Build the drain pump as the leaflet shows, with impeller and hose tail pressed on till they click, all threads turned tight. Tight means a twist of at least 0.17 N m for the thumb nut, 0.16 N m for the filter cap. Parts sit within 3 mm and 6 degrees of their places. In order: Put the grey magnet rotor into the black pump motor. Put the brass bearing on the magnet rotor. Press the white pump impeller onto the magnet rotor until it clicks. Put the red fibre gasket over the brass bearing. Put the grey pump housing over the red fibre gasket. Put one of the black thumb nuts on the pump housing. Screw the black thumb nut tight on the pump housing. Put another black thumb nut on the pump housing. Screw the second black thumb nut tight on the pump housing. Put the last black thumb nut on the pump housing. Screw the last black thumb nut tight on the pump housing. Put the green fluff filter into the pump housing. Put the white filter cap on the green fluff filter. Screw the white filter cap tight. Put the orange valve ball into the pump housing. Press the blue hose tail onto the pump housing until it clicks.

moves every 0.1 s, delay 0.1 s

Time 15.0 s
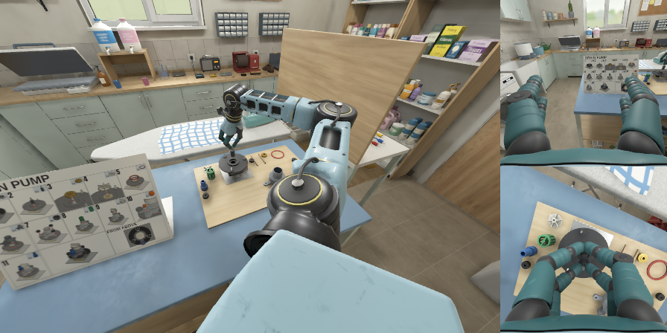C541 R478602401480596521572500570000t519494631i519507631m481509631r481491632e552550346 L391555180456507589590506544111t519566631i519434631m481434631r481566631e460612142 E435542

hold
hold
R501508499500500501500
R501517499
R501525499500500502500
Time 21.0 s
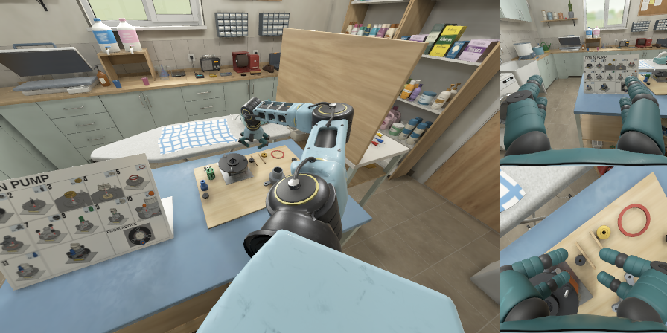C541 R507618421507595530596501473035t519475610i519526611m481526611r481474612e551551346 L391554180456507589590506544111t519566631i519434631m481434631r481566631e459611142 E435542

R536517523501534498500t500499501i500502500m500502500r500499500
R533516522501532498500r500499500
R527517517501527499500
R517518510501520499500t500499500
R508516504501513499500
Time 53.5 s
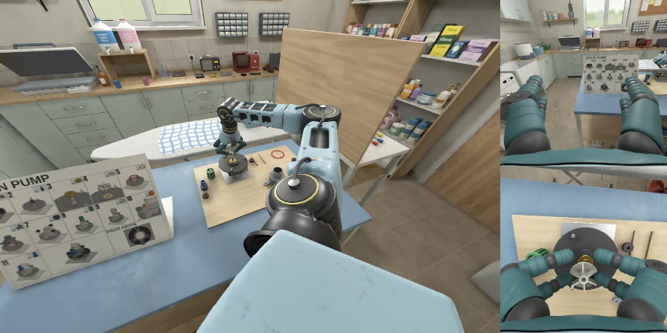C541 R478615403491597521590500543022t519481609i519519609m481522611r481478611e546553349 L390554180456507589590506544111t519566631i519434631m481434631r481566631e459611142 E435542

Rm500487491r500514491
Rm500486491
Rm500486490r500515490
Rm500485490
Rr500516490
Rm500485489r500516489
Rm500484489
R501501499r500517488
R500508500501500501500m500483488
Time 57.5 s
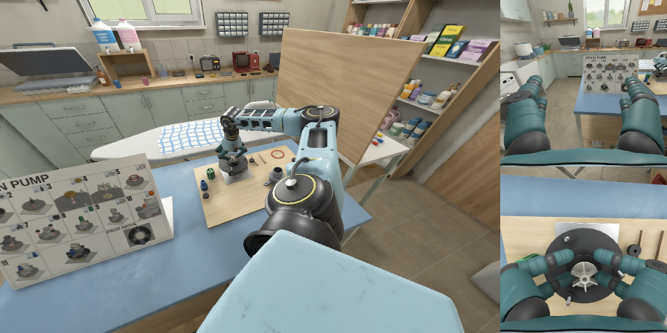C541 R478622403489597522591501541022t519481609i519519609m481523612r481479611e546554349 L391554180456507589590506544111t519566631i519434631m481434631r481566631e459611142 E435542

Rr500525478
Rm500473477
hold
R501500499
R501503499
R501504499
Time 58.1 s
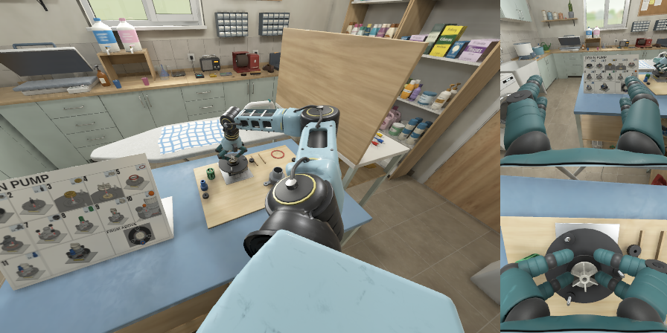C541 R478622404489597522591501541022t519481609i519519609m481523612r481479611e546554349 L391554180456507589590506544111t519566631i519434631m481434631r481566631e460611142 E435542

hold
hold
hold
hold
Rt500492503i500508503m500478483r500520484
hold
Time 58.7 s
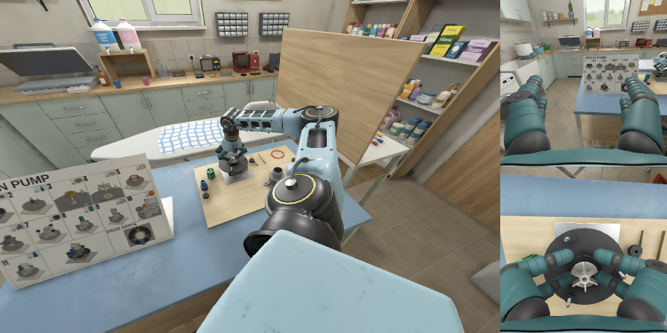C541 R478623404489597522591501541022t519481609i519519609m481523612r481479611e546554349 L391554180456507589590506544111t519566631i519434631m481434631r481566631e460611142 E435542

Rm500479483r500519485
Rt500497501m500480484r500518486
Rr500517486
Rm500482485r500517487
Rm500483486r500516487
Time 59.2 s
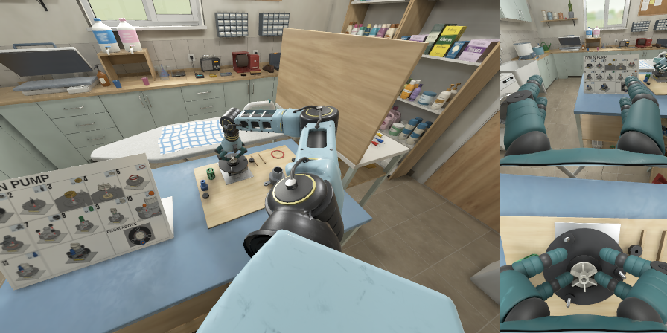C541 R478623404489597522591501541038t519473612i519527612m481522611r481478611e546554349 L391554180456507589590506544111t519566631i519434631m481434631r481566631e460611142 E435542

Rm500484487r500516488
Rr500515489
Rm500485489
Rm500486490r500514490
Rm500487491r500514491
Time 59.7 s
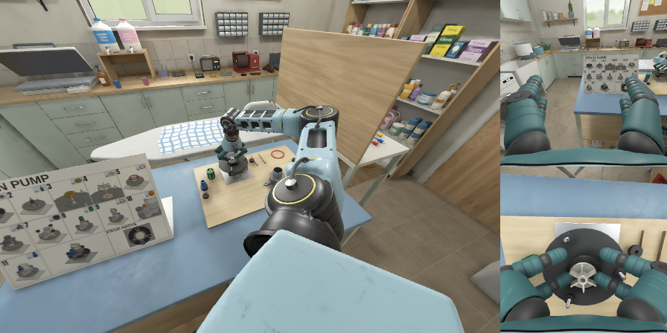C541 R478623404489597522591501541038t519473612i519527612m481522609r481477610e546554349 L391554180456507589590506544111t519566631i519434631m481434631r481566631e460611142 E435542

Rm500488492r500513491
Rm500489493r500513492
Rm500490493r500512492
Rm500491494r500511493
Rm500492495r500510493
Rm500492496r500509494
Rm500493496r500508495
Rm500494497r500507496
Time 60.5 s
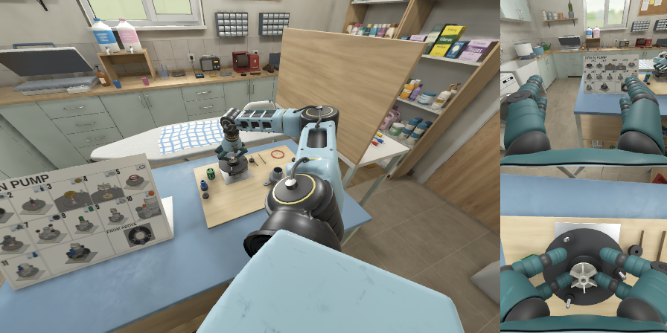C541 R478623404489597522591501541038t519473612i519527612m481522609r481477609e546554349 L391554180456507589590506544111t519566631i519434631m481434631r481566631e460611142 E435542

Rr500507497
Rm500495498r500506497
Rm500496499r500505498
Rm500497499r500504499
Rm500498499r500503499
Rm500499500r500502500
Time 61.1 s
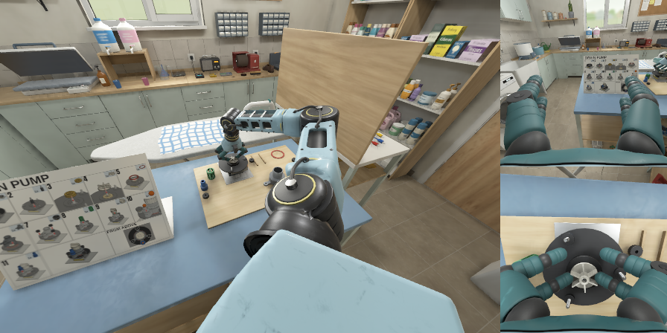C541 R478623404489597522591501541038t519473612i519527612m481523610r481478609e546554349 L391554180456507589590506544111t519566631i519434631m481434631r481566631e460611142 E435542

Rr500501500
Rm500500501r500499501
Rm500501500r500498501
Rm500502501r500497501
Rm500503501r500496501
Rm500504501r500496501
hold
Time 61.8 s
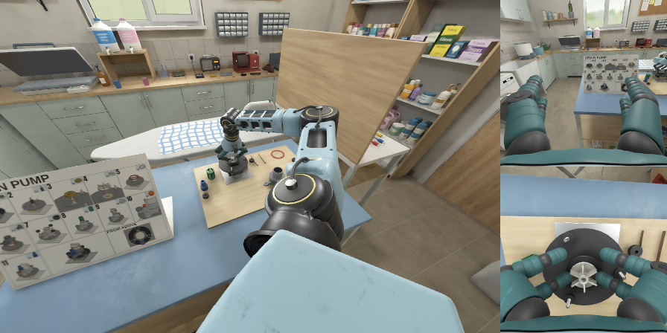C541 R478623404489597522591501541038t519473612i519527612m481524611r481476611e546554349 L391554180456507589590506544111t519566631i519434631m481434631r481566631e460611142 E435542

hold
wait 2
R501498499
R500497499
R500496499
R501495499
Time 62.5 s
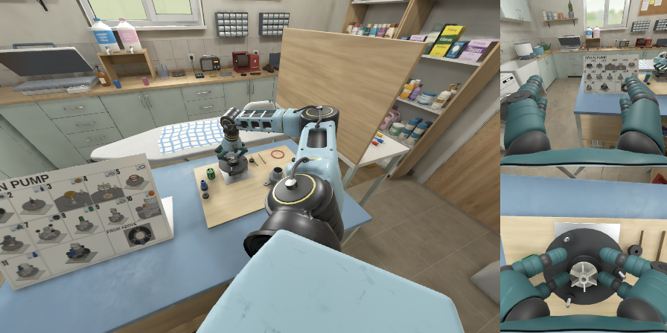C541 R478623404489597522591501541038t519473612i519527612m481527611r481473611e546554349 L391554180456507589590506544111t519566631i519434631m481434631r481566631e460611142 E435542

R501495499
R501495499
hold
hold
hold
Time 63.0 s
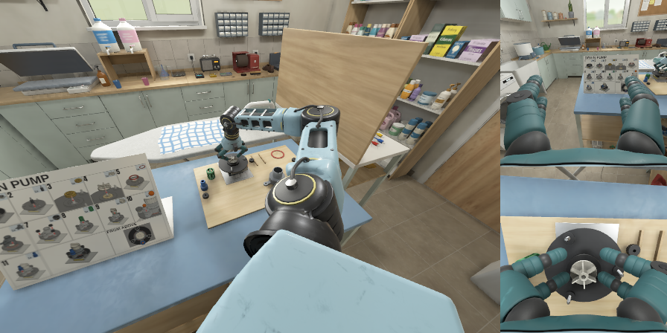C541 R478622403489597522591501541038t519473612i519527612m481527611r481473611e546553349 L391554180456507589590506544111t519566631i519434631m481434631r481566631e460611142 E435542

R500486499t500493505i500508506m500508506r500492506
R502473500501502500500t500489509i500511509m500511509r500489509
R510462504501507500500
R522462509502511500500i500506505m500506505r500494505e513495495
R539478518502514501500e518495493
R553497526502515501500
